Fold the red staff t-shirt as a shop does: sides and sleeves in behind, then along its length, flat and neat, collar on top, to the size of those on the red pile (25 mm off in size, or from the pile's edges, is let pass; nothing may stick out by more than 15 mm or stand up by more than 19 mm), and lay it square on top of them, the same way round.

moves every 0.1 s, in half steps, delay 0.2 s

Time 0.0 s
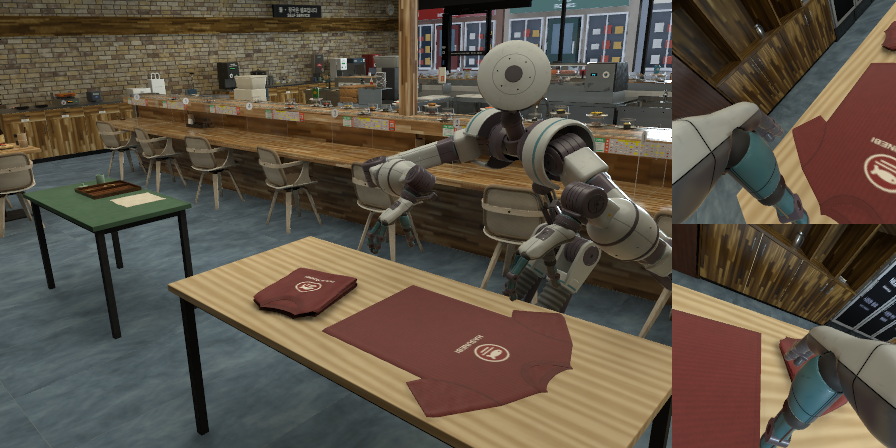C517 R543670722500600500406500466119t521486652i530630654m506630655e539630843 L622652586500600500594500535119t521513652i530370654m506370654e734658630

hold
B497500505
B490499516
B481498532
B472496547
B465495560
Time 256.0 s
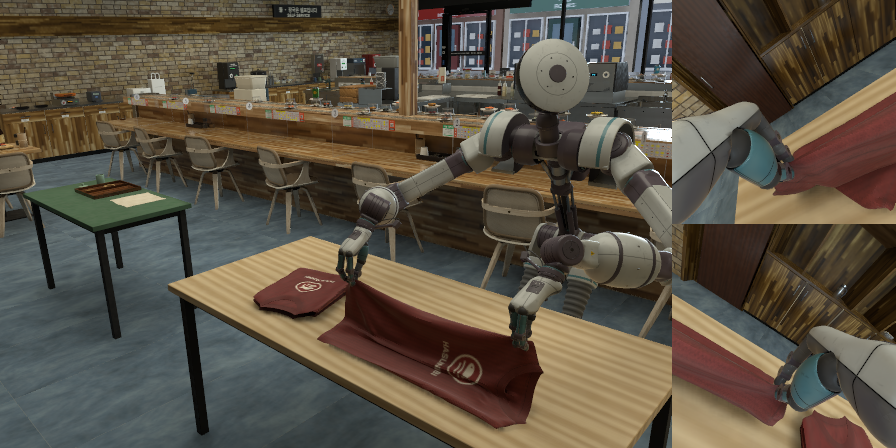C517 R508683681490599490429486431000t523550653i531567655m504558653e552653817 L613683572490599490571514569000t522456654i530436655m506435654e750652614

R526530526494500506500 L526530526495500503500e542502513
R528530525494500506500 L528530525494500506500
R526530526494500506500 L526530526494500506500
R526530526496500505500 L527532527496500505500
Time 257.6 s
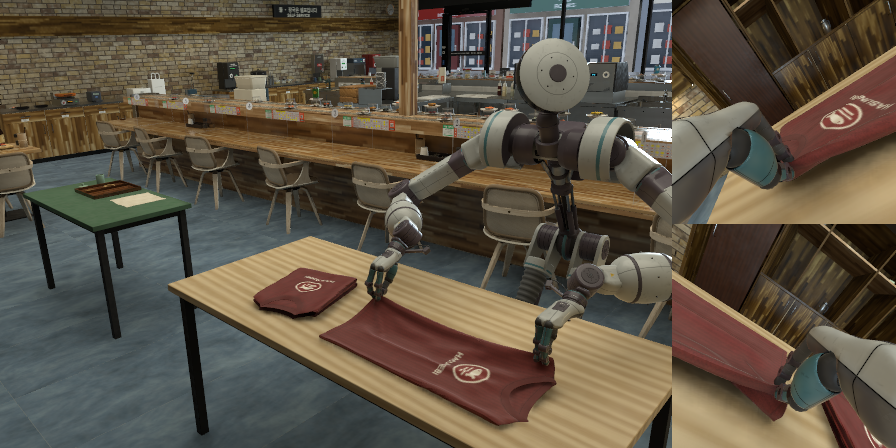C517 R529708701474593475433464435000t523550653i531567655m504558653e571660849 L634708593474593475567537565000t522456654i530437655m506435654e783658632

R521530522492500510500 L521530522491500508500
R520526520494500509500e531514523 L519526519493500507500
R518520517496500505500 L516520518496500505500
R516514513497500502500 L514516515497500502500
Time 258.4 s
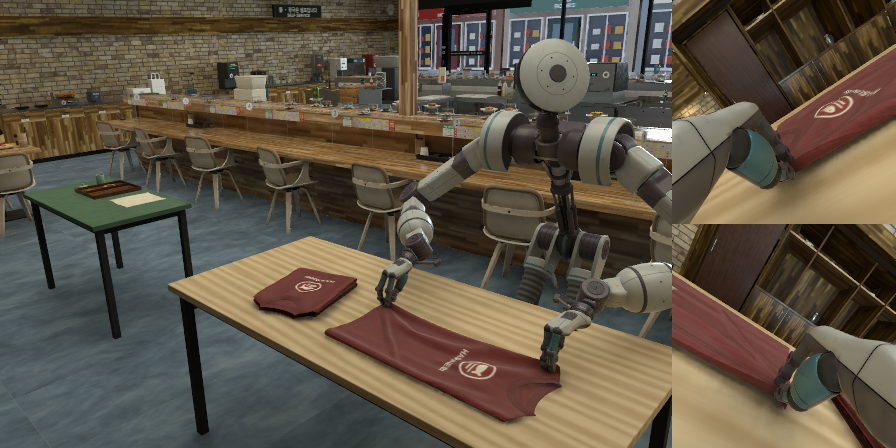C517 R537718709467588467437453438000t523550653i531567655m504558653e582664858 L642718601467588467564547562000t522456654i530437655m506435654e791663643

hold
hold
hold
hold
hold
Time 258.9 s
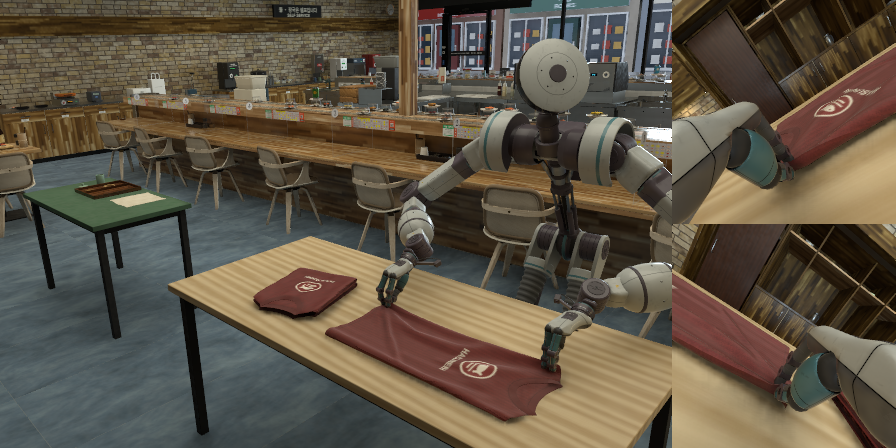C517 R537718709467588467437453438000t523550653i531567655m504558653e582664858 L642718601467589467564546562000t522456654i530437655m506435654e792663643

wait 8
R506500501 L504500502
R510500505 L510500505
R516500506 L516500506e516488502
R519500507 L522500507e518484502
R525500505 L525500505e521482503
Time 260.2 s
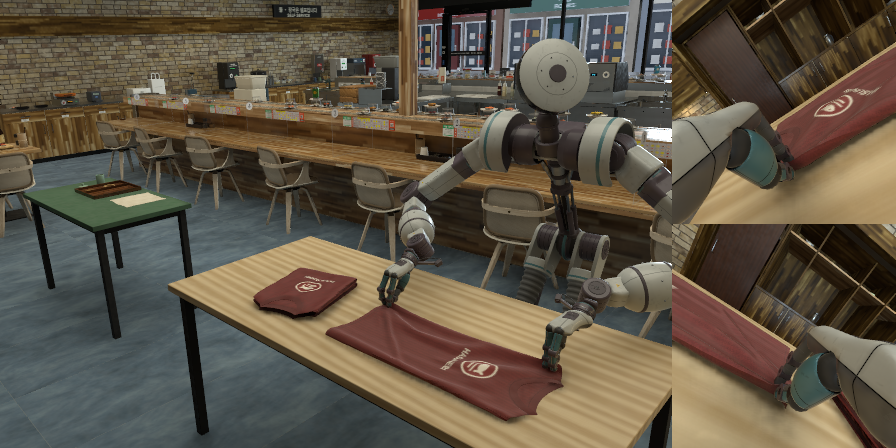C517 R539718710467588467437453438000t523550653i531567655m504558653e583664859 L644718602467589467564546561000t522456654i530437655m506435654e793662643

R529500505 L528500503e524480504
R532500501 L529502500e525476502
R531500496 L531500496e524474501
R531500489 L531500492e526472500
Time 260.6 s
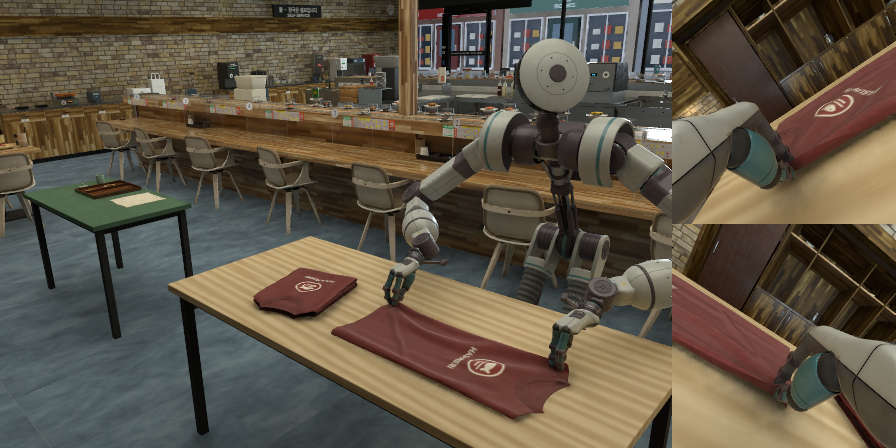C517 R545718711467588467437453438000t523550653i531567655m504558653e586665860 L650718603467589467564547562000t522456654i530437655m506435654e798657644

R532502486 L533502488500500500500e523470499
R531500482 L530500480e522470497
R531500478 L531502478e521468496
R530500473 L530500473e518470495
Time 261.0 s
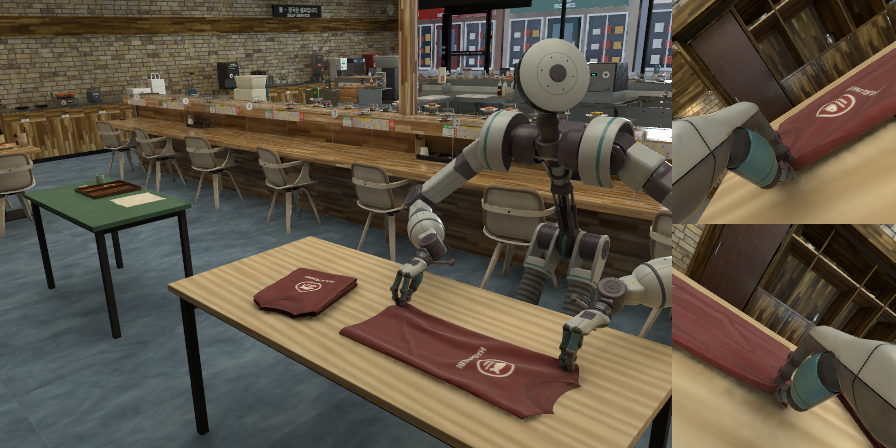C517 R552718708467588467437453438000t523550653i531567655m504558653e588669858 L656718600466588467564547561000t522456654i530437655m506435654e803651644

R530498469 L531498470e517468494
R528502470 L528502470e513472494
R522500471 L522500471e511476495
R516500480 L516500477e507484496
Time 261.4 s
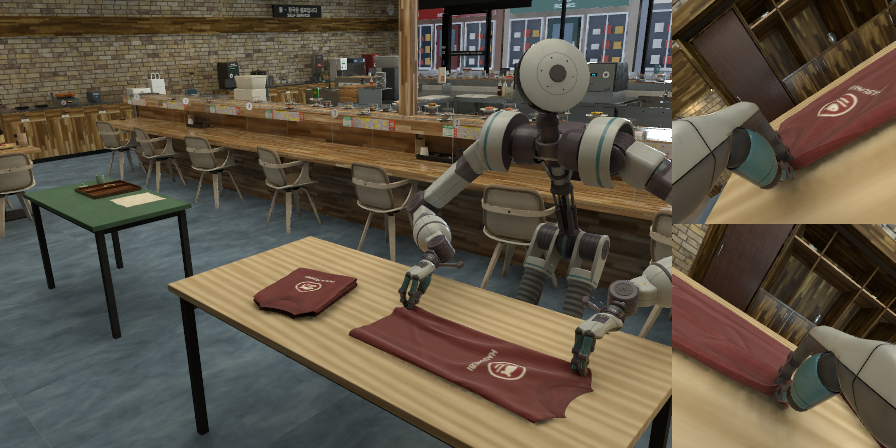C517 R558718702467588467437453438000t523550653i531567655m504558653e591676852 L663718594467588467564547561000t522456654i530437655m506435654e807645642

R512502485 L512502485e505490497
L506500491e502494499
R501498497 Le500498500
hold
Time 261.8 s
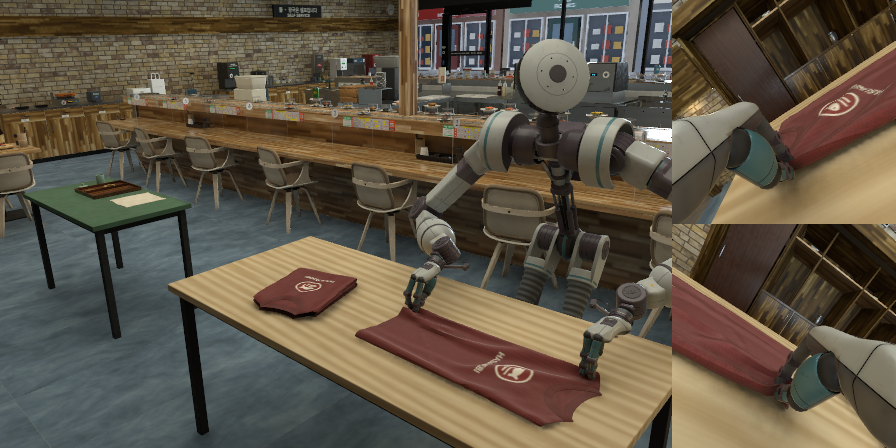C517 R561718699467589467437453438000t523550653i531567655m504558653e592679849 L665718591467588467564547561000t522456654i530437655m506435654e808642642

hold
hold
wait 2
R504500502
R508500509 L501500502500498500500
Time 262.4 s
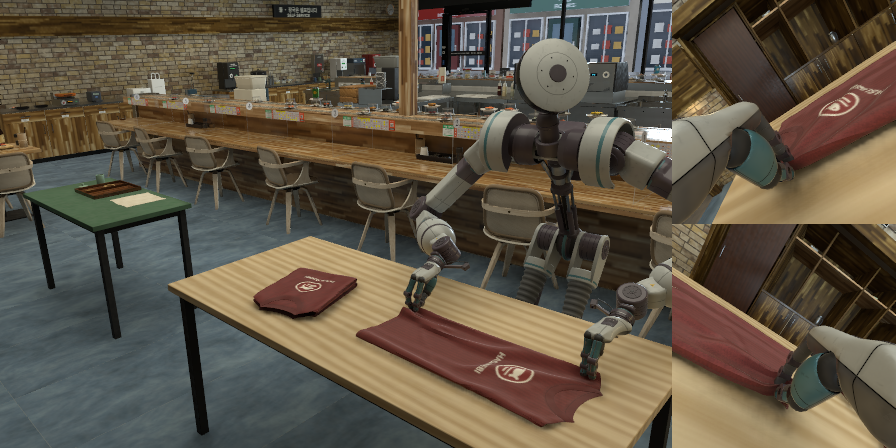C517 R561718699467589467437453438000t523550653i531567655m504558653e592679849 L665718590467588467564547561000t522456654i530437655m506435654e808642642

R513500513498498501500 L502500503500496500500
R514500515498496501500 L505500504
R517502515500496500500 L504500502500496500500
R515500516500496500500 L502500503
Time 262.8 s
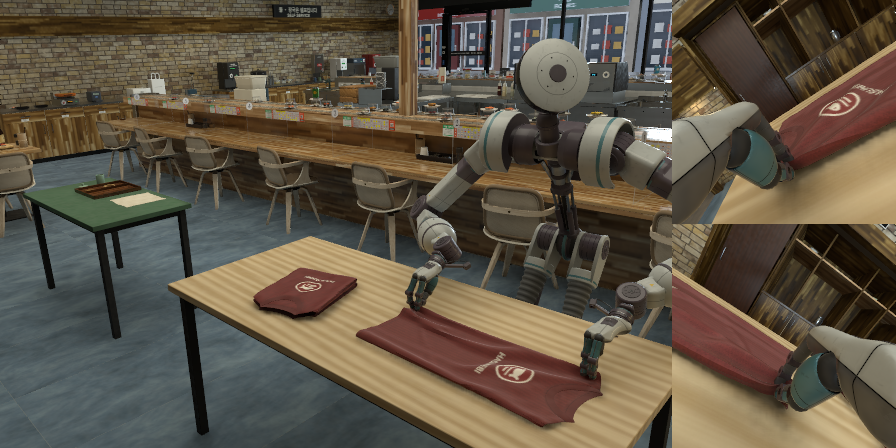C517 R563718701467588466438453438000t523550653i531567655m504558653e593678852 L666718591467588467562547563000t522456654i530437655m506435654e808643642

R516500518e498484518 L502500503500496500500
R515500516500496500500e496484517 L502500503
R513500513e499488513 L502500503500498500500
R511500510 L502500503500498500500
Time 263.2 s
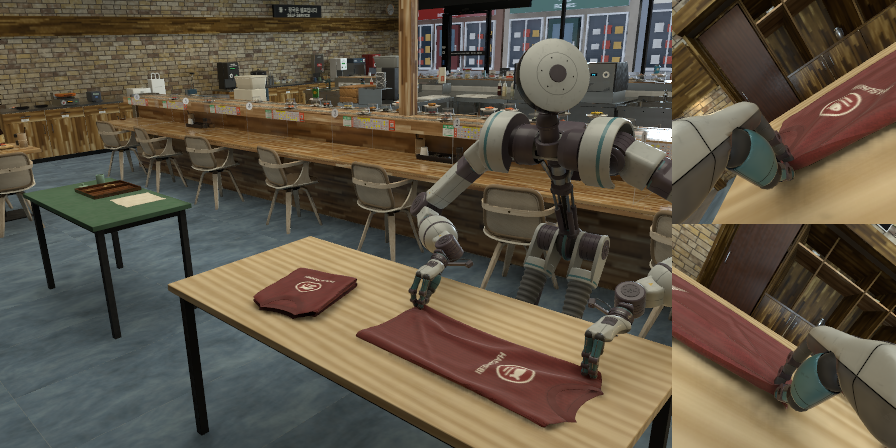C517 R567718705468588465439453436000t523550653i531567655m504558653e593675856 L667718592468588466561547564000t522456654i530437655m506435654e808643643

hold
R504502502
hold
R500500500
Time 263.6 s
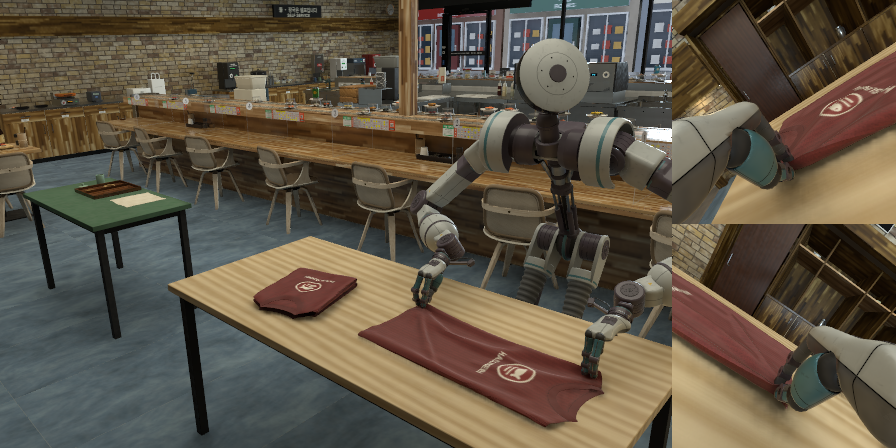C517 R568718705468588465440453436000t523550653i531567655m504558653e594674857 L667718592468588466560547565000t522456654i530437655m506435654e808644644

hold
R496496498502500499500 L498498497
R491492494503500498500 L494492494503500498500
R484484487507500496500 L488484489506500494500
R476478478509500492500 L484476482509502492500
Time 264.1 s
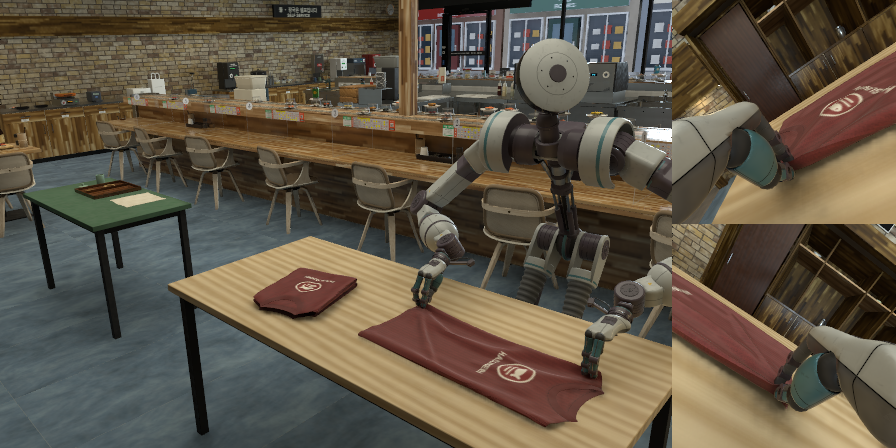C517 R567717705468589466439453436000t523550653i531567655m504558653e592674857 L666718592468589466560547565000t522456654i530437655m506435654e808643643

R471470471511500488500 L478472476512502490500
R467466467513502487500 L474466471513502487500
R464462464513502487500 L470464469513502487500
R462462463513502487500e446490440 L470462469513502487500
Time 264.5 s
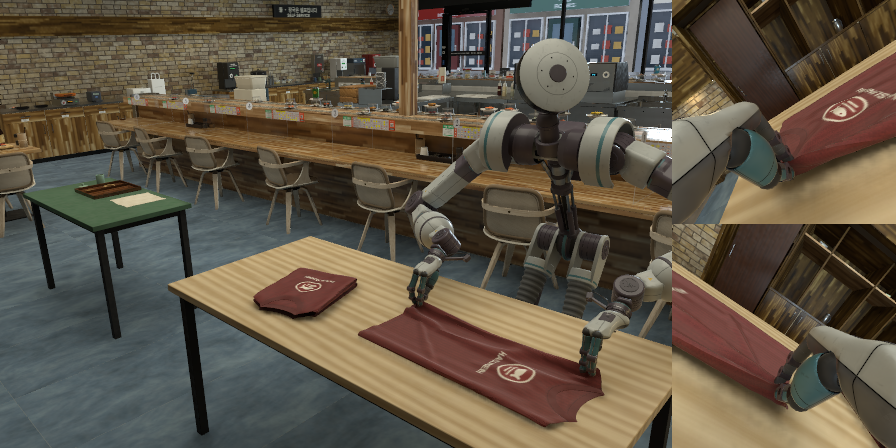C517 R563712701474593472436462433000t523550653i531567655m504558653e583673848 L663713588474593473564538567000t522455654i531437655m506435654e803637634

R462464463513502487500 L470464469513502487500
R460464461512502490500 L470464469512502490500
R460466461512502490500 L469466470512502490500
R460464461511502488500 L468464469511504491500
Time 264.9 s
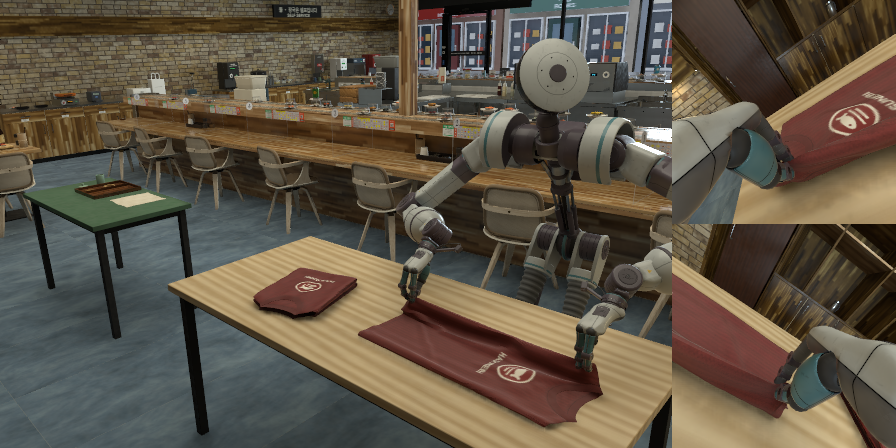C517 R554704692483597483432476431000t523550653i531567655m504558653e573672835 L656704581484597483568524570000t522456654i531436655m506435654e795634626

R462468463510502489500 L469468470511504491500
R465472468509502492500 L473472473509502492500
R473476473507502493500e474490453 L478476476506502491500
R480482480506502494500 L482482483506502494500
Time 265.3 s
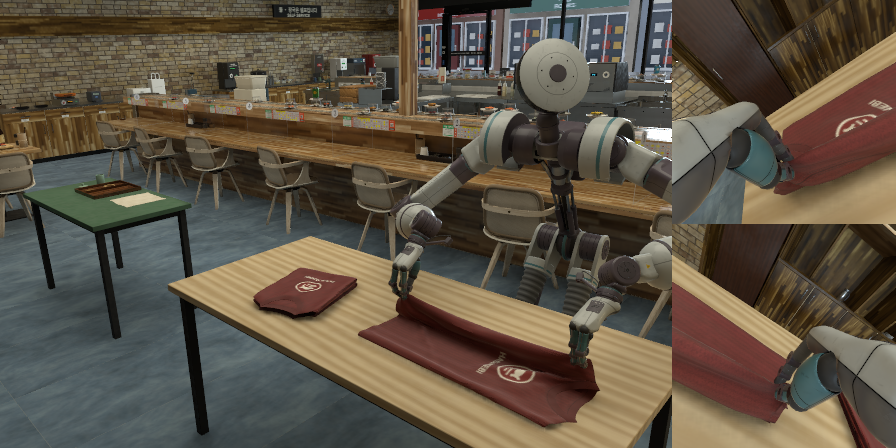C517 R547698685490599490430486430000t523550653i531567655m504558653e567671822 L650698576490599490570514570000t522456654i531437655m506435654e787636621

R487488487504500495500 L488488489505500497500e482498488
R494494494
hold
hold
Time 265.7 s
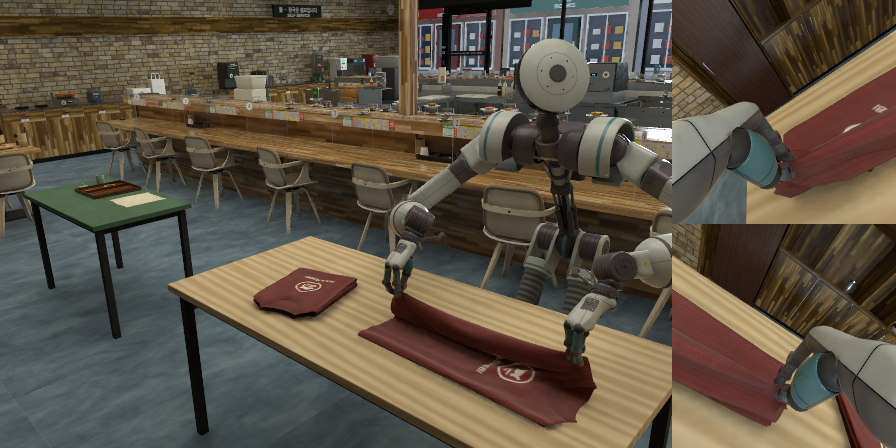C517 R543695682494600494429492430000t523550653i531567655m504558653e564670816 L647695573494600494571509570000t522456654i531437655m506435654e783636619

hold
hold
hold
hold
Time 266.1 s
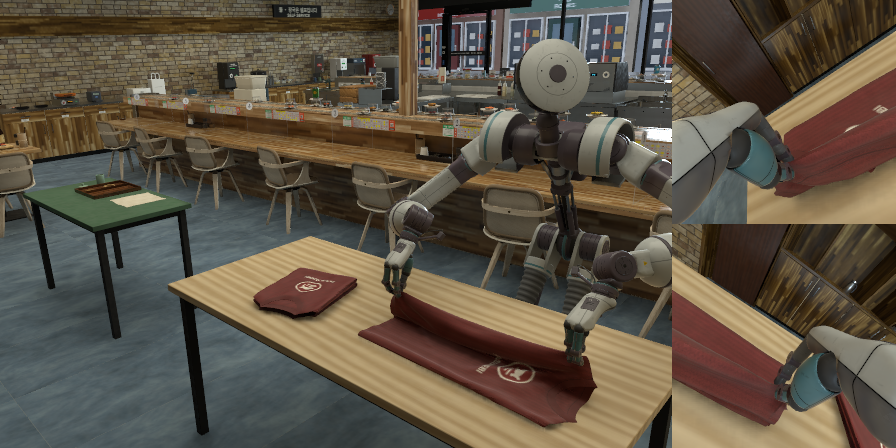C517 R543695682494600494429491430000t523550653i531567655m504558653e564670817 L647695573494600494571509570000t522456654i531437655m506435654e783636619

L500498500
hold
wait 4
R497496495 L498496497
R492490491 L493490493
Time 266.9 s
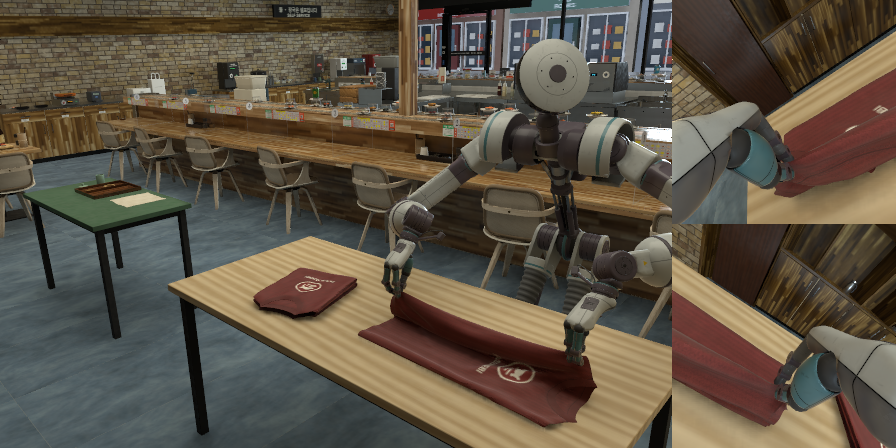C517 R543695682494600494429491430000t523550653i531567655m504558653e564670817 L647695573494600494571509570000t522456654i531437655m506435654e783636619

R487484487502500499500 L487484487501500497500
R483480485503500498500 L482480483
R477474479503500498500 L476474478503500498500
R475470476503500498500 L474470474503500498500
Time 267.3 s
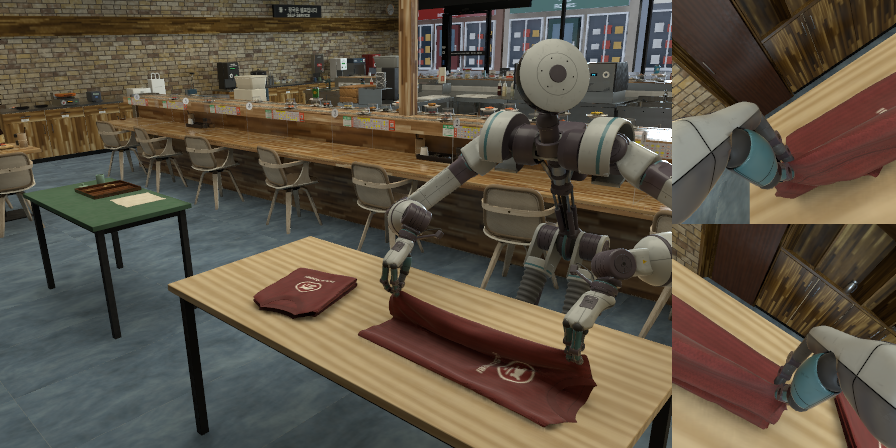C517 R541692679495600495429493430000t523550653i531567655m504558653e562669813 L645692570495600494571508570000t522456654i531437655m506435654e780637618

R471464471502500496500 L470462469502500496500
R469460470502500496500 L468460469502500496500
R466458470504500495500 L467460467504500495500
R468460469505500497500 L467460467
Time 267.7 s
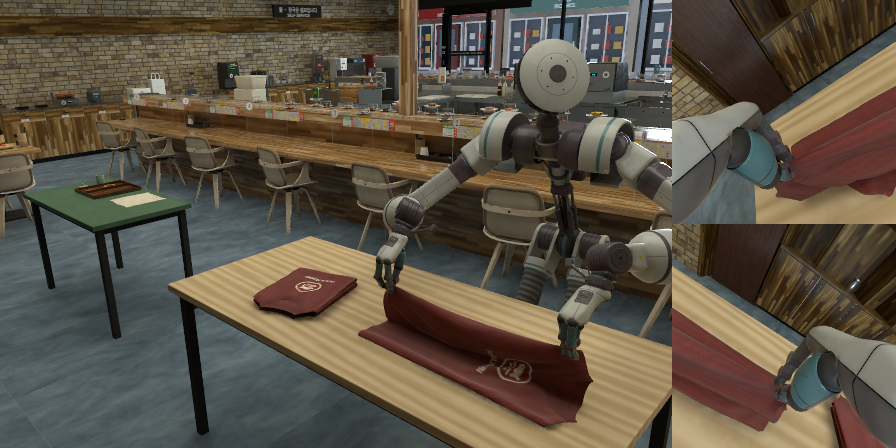C517 R534683673498600497428497430000t523550653i531567655m504558653e558666804 L638683564498600497572504570000t522456654i531437655m506435654e771639614

R468460469503500498500 L467460467502500496500
R469460470503500498500 L467460467502500496500
R468458469502500496500e481472455 L466458470503500498500
R468460469 L467458467502500499500
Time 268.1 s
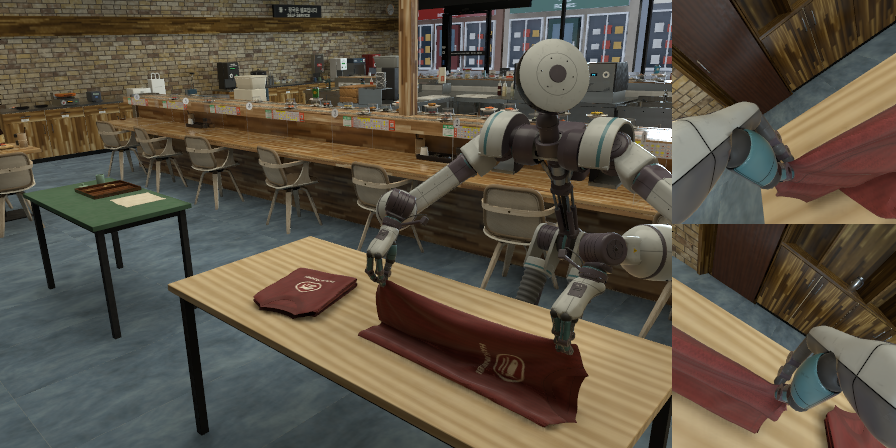C517 R528676667500600500428500430000t523550653i531567655m504558653e555662794 L632676558500600500572500570000t522455654i531437655m506435654e759640610

R468460469502500499500 L467460467501500497500
R470460469503500498500 L468462469501500497500
R470462472 L469462470501500497500
R474466474502500499500 L473466473501500497500e455482486
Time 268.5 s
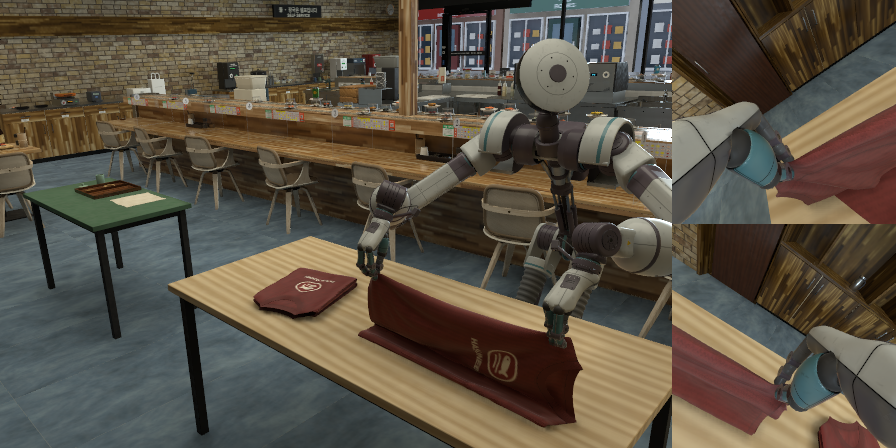C517 R522667661502600502429503430000t523550653i531567655m504558653e551657784 L625667551502600502572498570000t522455654i531437655m506435654e748638607

R477472479502500499500 L476472478502500499500
R482474483 L482474480502500499500
R487482487 L487482487
R491486489500500500500 L489486490
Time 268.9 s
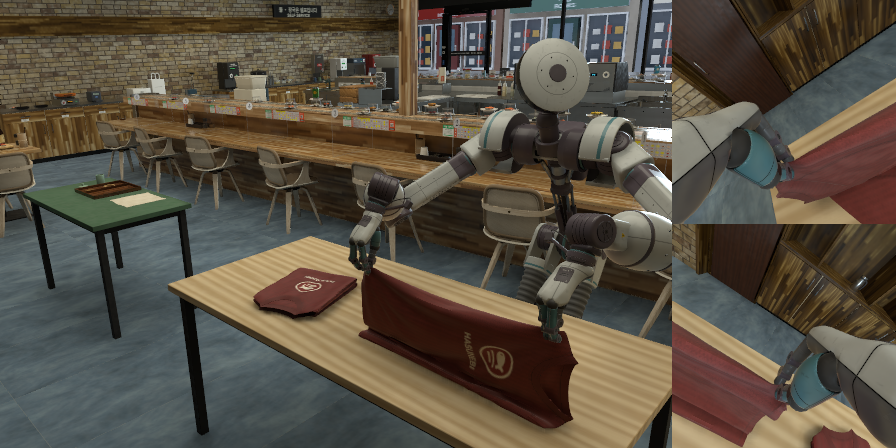C517 R517661656504600504429505430000t523550653i531567655m504558653e549652777 L620661546503600503572495570000t522455654i531437655m506435654e740635605

R495494496
hold
hold
hold
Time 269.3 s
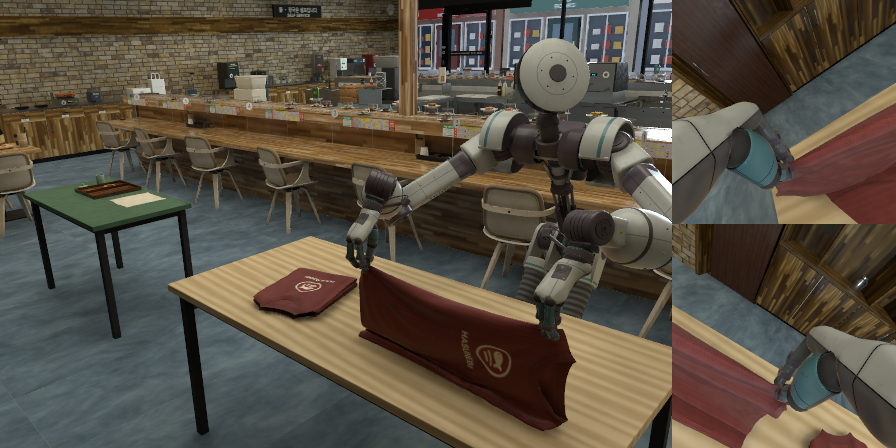C517 R515660655504600504429505430000t523550653i531567655m504558653e549651775 L618660545504600503572495570000t522455654i531437655m506435654e737635604

hold
hold
hold
hold
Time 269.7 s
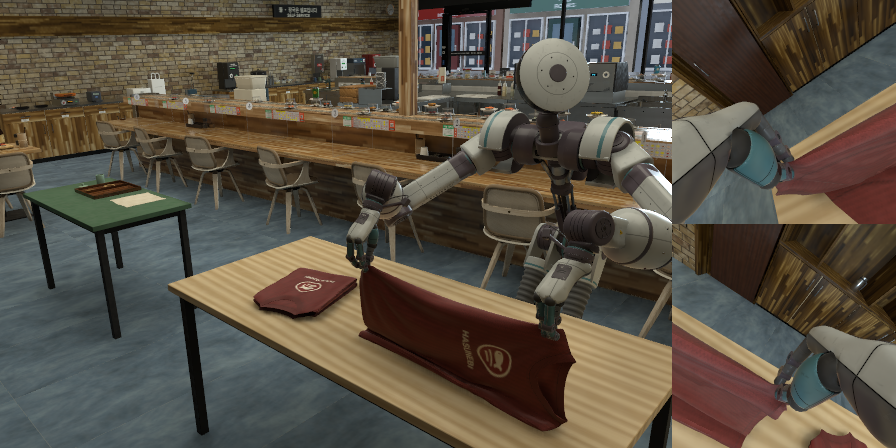C517 R515660655504600503429505430000t523550653i531567655m504558653e549651775 L618660545504600503572495570000t522455654i531437655m506435654e737635604

hold
hold
hold
hold
hold
